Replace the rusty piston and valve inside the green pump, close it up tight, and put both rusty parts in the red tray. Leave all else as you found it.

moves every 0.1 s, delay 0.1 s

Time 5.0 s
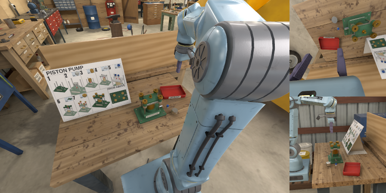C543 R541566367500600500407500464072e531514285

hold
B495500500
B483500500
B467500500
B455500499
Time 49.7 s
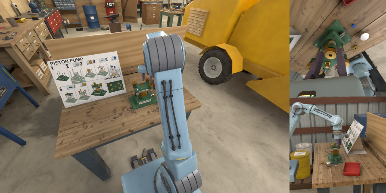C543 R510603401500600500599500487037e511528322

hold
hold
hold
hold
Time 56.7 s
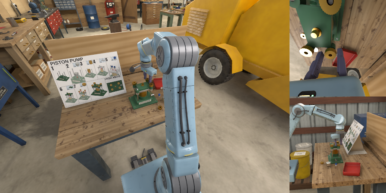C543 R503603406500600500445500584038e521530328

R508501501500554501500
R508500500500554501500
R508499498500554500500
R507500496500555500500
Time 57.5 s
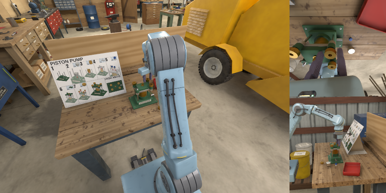C543 R510603404500600500583500556038e513529325

R500500493500545501500e494498493
R497500495500534500481e493499495
R497500498500520500500e492500497
hold
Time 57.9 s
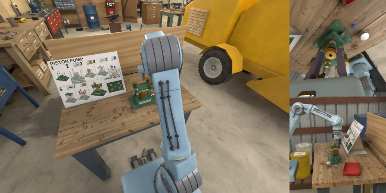C543 R510603401500600500598500482037e509528322

hold
hold
hold
hold
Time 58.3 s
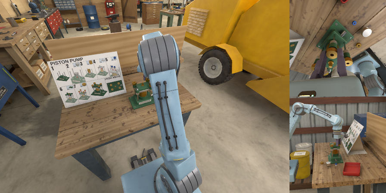C543 R509603401500600500597500475027e508528322

hold
R501501502500481499500
R501500504500462499500
R500500505500452500500
R499500506500447499500
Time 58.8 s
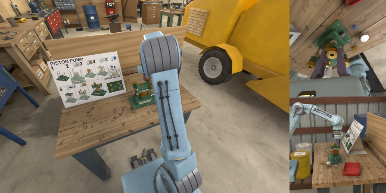C543 R509603402500600500600500502027e510528323

R497500505500446499500
R496500505500446500500
R495500504500446500500
R495499503501447499500
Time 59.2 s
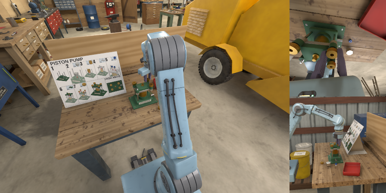C543 R508603404500600500568500574027e514529325

R494499501501445500500
R494499500500444500500
R494499499500444499500e512500502
R494499497501444500500
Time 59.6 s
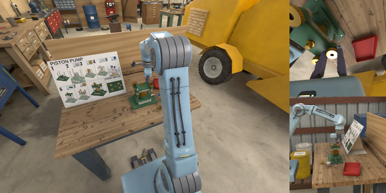C543 R506603405500600500492500600027e518529327

R495499496500445500500
R496498495500445499500
R497498495500446500500
R498498494500446499500
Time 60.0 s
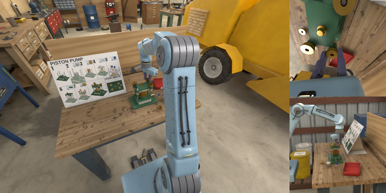C543 R503603404500600500420500560027e522529327

R499498494500446499500
R501498494500446500500
R502498494500447499500
R503498494500446499500
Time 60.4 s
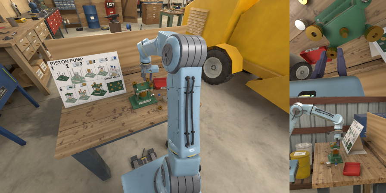C543 R503603401500600500401500484027e526528326

R504498495500448499500
R505498496501448499500e514499499
R505498497501449499500
R506497498500448500500
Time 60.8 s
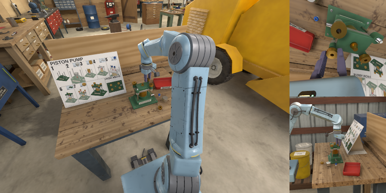C543 R504603399500600500443500418027e532528325

R506497499500448500500
R506497500501449499500
R506497501501449500500
R505497502500449500500
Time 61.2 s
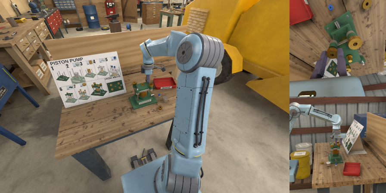C543 R506603398500600500508500400027e537528326

R505497503500449500500
R504497504500448500500e514506507
R503497505500450500500e514507507
R502497505500452500500e512507507
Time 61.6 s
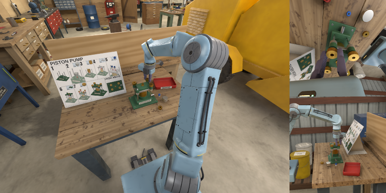C543 R509603400500600500581500442027e542530328

R501501504500459499500
R501501503500476500500
R500500501
hold
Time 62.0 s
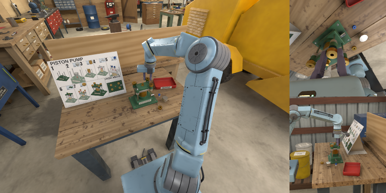C543 R510602402500600500600500496027e546532331

hold
R500492500
R501485500500502500500
R503484500500508500500e500497496
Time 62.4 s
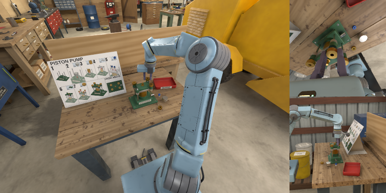C543 R509601402500600500600500496027e546532330

R506488501500517500500e501498497
R511498501500531500500
R514507501500542500500
R516512502500548500500
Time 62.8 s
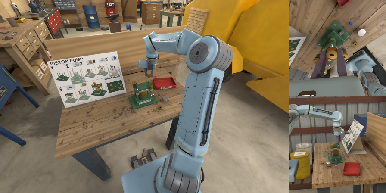C543 R512596402500600500595500469027e546531329

R517513503500550500500
R518513503500551500500
R518514502501553500500
R517514502501553500500
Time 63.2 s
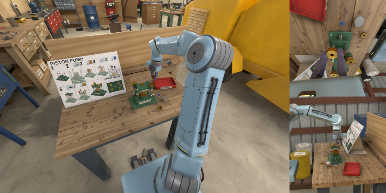C543 R520602403500600499549499413027e545530328

R517513502501552500500
R518513502500552500500
R517513502500551500500
R517513503500551500500e500502503
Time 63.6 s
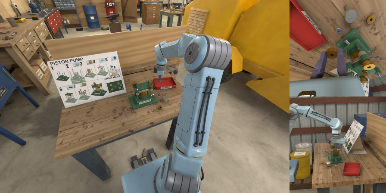C543 R526607403500600500481500402027e543530327

R517513503500552500500
R518514502500552501500
R516517502501548500500
R513526502500539500500
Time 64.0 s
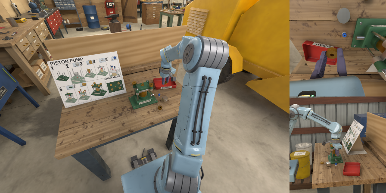C543 R535614404500600500413500451027e542531329

R509535502500527500500
R505540501500514500500
R501538500500505500500
R500529500
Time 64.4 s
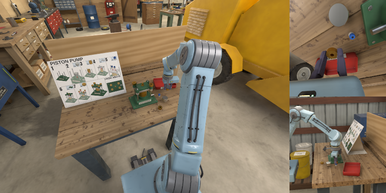C543 R539628405500600500400500492027e542534335

R500518500
R500510500
R500508500
hold
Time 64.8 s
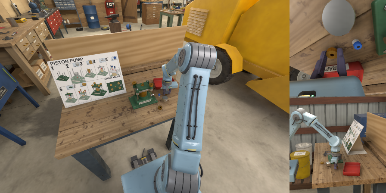C543 R539638405500600500400500493027e542538339

hold
R500503500500500500511
hold
hold
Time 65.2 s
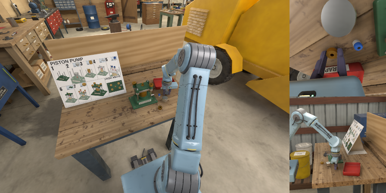C543 R539638405500600500400500493027e542538339

hold
R499498499
R498492500
R497483500
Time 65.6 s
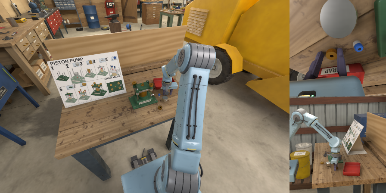C543 R539639405500600500400500493038e542538339

R498469500
R499455500
R500448499
R500447499500501500500
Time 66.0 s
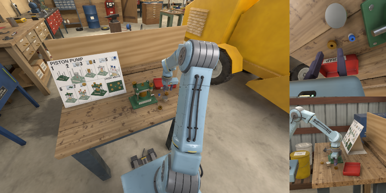C543 R538629405500600500400500493038e541534334

R496452499500508500500
R491457498500517500500
R484471496500530500500
R478483494500542501500e487495492
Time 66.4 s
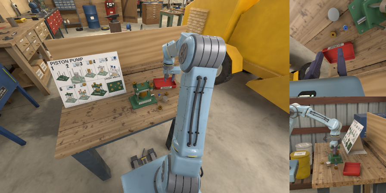C543 R536604404500600500400500506038e538528326

R475491494499547501500e486496494
R476494494499547501500e484497495
R475496494500547500500e484497494
R475495493500547500500
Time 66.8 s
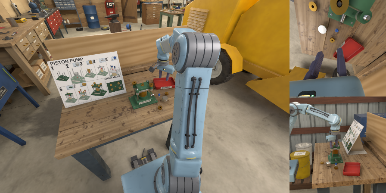C543 R526599402500600500425500566038e531526323

R476495494500547500500
R476495494500547501500
R476495494500546501500
R476495494500547500500
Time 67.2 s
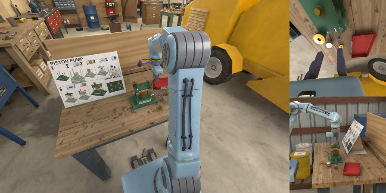C543 R515597399500600500487500599038e524525320

R476495494500547500500
R477495493500546501500
R476494493500547501500
R476495494500547500500
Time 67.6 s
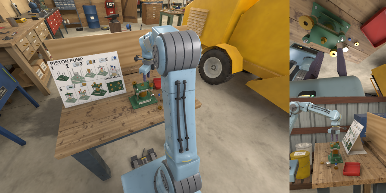C543 R505594397500600500554500584038e517524318

R476495494500547500500
R476495494500546500500
R479496494500541501500
R482500495500535501500
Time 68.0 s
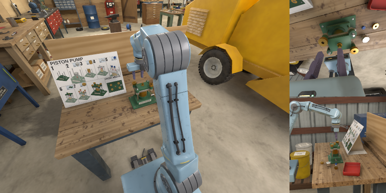C543 R495592395500600500593500537038e510524315

R489506497500522500500
R495511499500510500500
R499510500500503500500
R500506500
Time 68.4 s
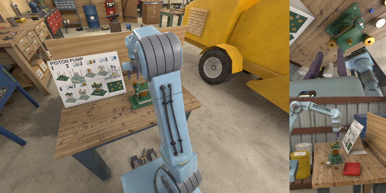C543 R489594393500600500600500494038e507525315

hold
hold
hold
R500505500
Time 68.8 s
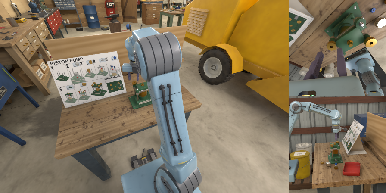C543 R489596393500600500600500493038e506525315

R500511500
R500517500
R499519500
R498515501
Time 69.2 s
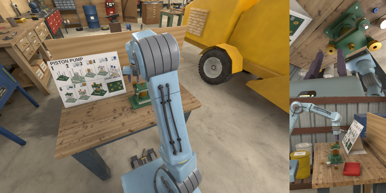C543 R489601393500600500600500493038e506526316

R497508501500500500480
R498503500
hold
hold
